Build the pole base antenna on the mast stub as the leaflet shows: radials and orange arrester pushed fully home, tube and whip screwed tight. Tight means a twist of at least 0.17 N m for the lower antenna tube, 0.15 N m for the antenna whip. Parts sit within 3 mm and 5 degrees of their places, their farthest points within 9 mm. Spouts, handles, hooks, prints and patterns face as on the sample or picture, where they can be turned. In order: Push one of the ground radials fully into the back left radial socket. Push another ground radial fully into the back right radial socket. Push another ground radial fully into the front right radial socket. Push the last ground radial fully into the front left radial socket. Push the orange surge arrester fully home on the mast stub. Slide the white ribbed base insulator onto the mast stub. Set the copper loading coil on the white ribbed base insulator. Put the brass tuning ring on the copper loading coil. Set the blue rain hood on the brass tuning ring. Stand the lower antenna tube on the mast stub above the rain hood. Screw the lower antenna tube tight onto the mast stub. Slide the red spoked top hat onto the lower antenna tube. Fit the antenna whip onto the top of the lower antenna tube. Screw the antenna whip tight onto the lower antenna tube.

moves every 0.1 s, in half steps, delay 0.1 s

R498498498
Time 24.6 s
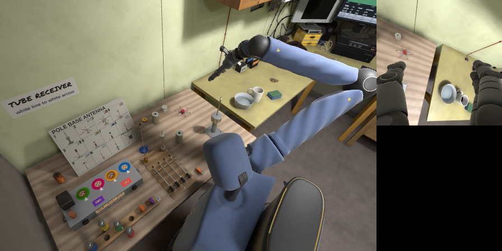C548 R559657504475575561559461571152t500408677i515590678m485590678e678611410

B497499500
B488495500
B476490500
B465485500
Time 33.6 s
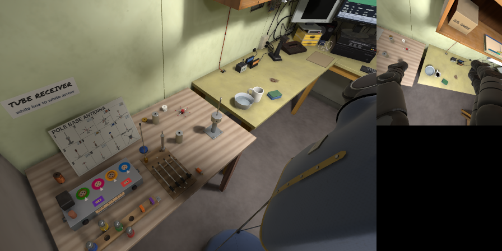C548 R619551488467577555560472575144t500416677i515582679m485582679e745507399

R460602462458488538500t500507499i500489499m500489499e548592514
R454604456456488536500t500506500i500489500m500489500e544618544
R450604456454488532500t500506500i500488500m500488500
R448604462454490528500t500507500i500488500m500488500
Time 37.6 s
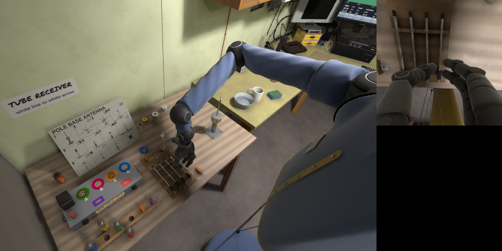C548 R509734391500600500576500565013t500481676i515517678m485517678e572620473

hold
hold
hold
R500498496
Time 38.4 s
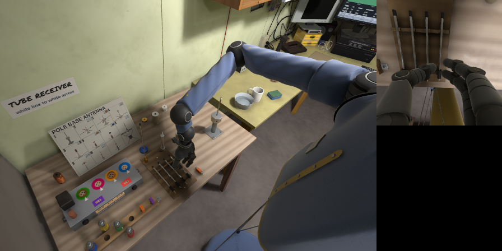C548 R510734391500600500576500565013t500481676i515517678m485517678e571620473

R500514500500498500500e496490500
R500530502e490480500
R500538502500498500500e496498498
R500542500e504520496
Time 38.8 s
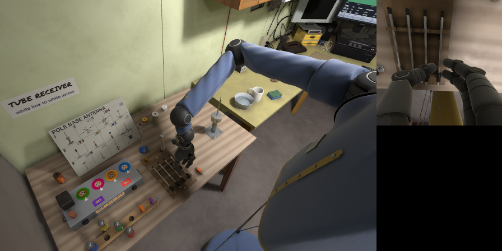C548 R510739391500600500575500566013t500481676i515517678m485517678e569617472

R500536500500498502500
R502524498
R502510498
hold
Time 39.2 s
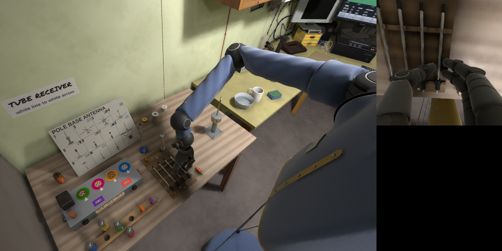C548 R510746392500600500575500567013t500481676i515517678m485517678e570621472

hold
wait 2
Rt500505500i500494500m500494500
hold
Rt500505500i500494500m500494500
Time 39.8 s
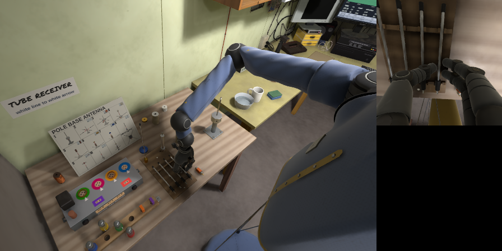C548 R510746392500600500575500566008t500484677i515515679m485515679e570622472

Rt500505500i500494500m500494500
Rt500501499i500498499m500498499
Rt500505498i500496498m500496498
Rt500508496i500493496m500494496
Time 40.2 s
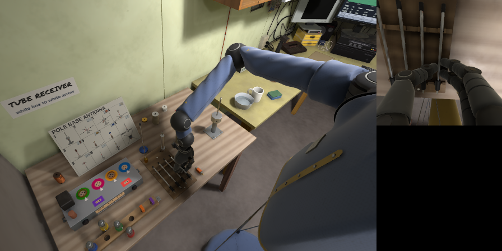C548 R510746392500600500575500566003t500486677i515511679m485511679e570622472

Rt500510496m500493497
Ri500492497m500493497
Ri500493497
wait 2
R502474506502498500500
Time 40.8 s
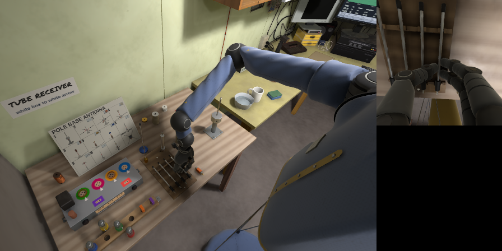C548 R510746392500600500575500566001t500487676i515511678m485511678e570622472

R506450520502494500500
R512442554500484498500
R521448586500472498500
R523450606500468500500
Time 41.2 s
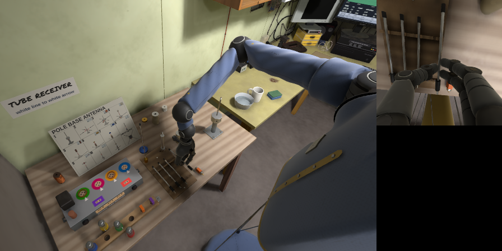C548 R511737401500600500569500573001t500487676i515511678m485511678e574615476

R525452614500466500500e588442547
R525456610500466498500
R523456610500466498500
R523456612500466498500
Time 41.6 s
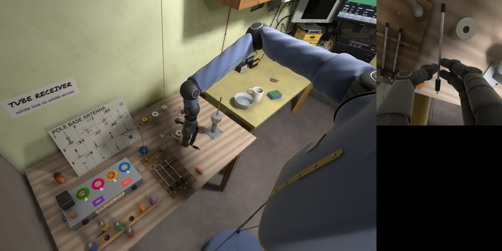C548 R517727425500600500547500588001t500487676i515511678m485511678e593603486

R525460612502466500500
R525466614502466500500e574464519
R525472612502466498500e566468515
R523482600500470500500e558476510
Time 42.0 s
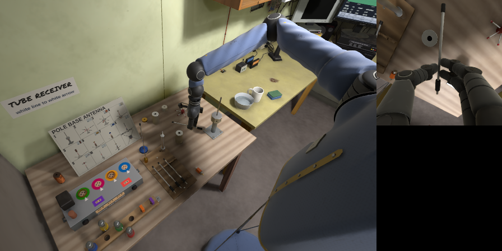C548 R522719451500600500523500597001t500487676i515511678m485511678e611594491

R525494582500474500500
R528498554502482500500
R528496528502490500500
R518496508
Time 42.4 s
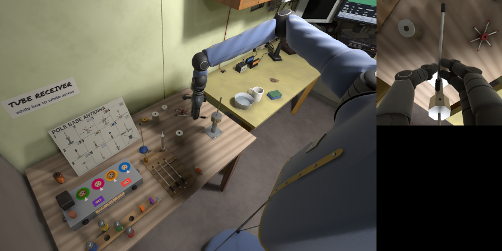C548 R527718467499600499506501600001t500487676i515511678m485511678e622590493

R506496500
hold
hold
hold
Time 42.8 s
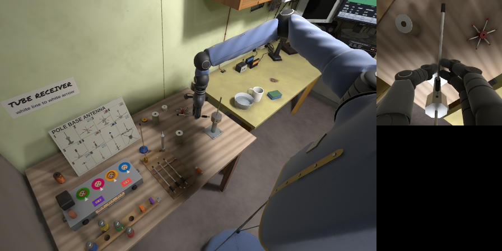C548 R529718468500600500505500600001t500487676i515511678m485511678e625590494

hold
hold
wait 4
R504498498
R508498498502502498500
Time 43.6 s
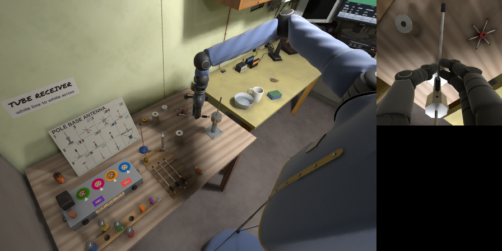C548 R529718468500600500506500600001t500487676i515511678m485511678e625590494

R512496498
R512496496500500500500
R512498496
R512498496
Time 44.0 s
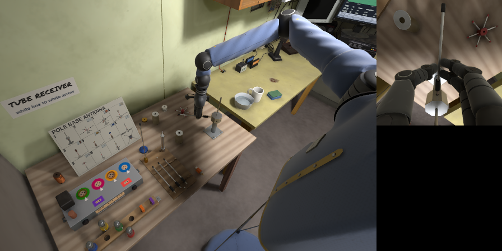C548 R531718468500600500506500600001t500487676i515511678m485511678e626590494

R512496496
R510496496
hold
hold
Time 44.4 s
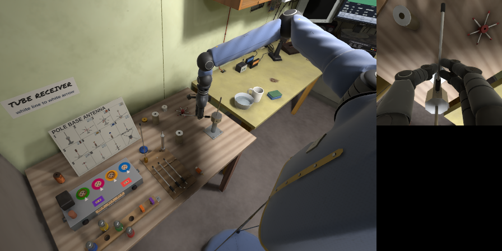C548 R533718468500600500506500600001t500487676i515511678m485511678e628590494

R508496496
R516496496t500516493i500488496m500489496
R520496496t500523487i500482492m500483492
R520498496t500524488m500482492
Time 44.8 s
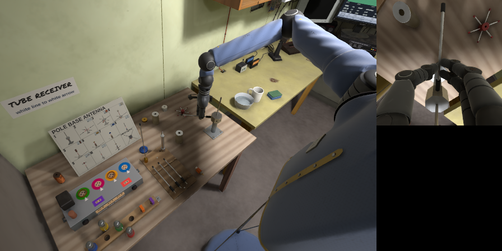C548 R535718468500600500506500600000t500488676i515511678m485511678e630590494

R520498496i500481491
R522498496m500481492
Rt500522488
hold
